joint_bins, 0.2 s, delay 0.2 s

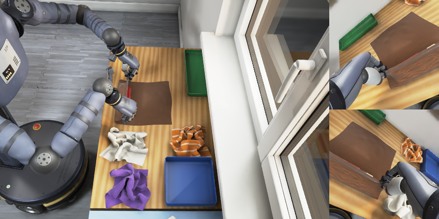R joints 63 18 -68 96 45 -87 61, 539 10 811, -21 7 -97, 97 15 -20, 0, tips 15 46 122, 21 53 126, 5 52 125, -11 44 119, -27 49 109. L joints 43 48 -45 115 46 -90 59, 507 218 808, -19 -13 -97, -97 -15 21, 0, tips 14 -51 120, 22 -56 127, 3 -47 123, -11 -43 120, -28 -49 109. Torso joints 593. Base. Camera 755 -698 1846, -4 59 -80, 99 14 5

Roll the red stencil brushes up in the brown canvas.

129 125 129 120 132 128 125 0 128 128 128 128 128 128 128 128 128 128 128 128 128 128 128 131 125 127 121 131 125 126 0 128 128 128 128 128 128 128 128 128 128 128 128 128 128 128 128 128 128 128
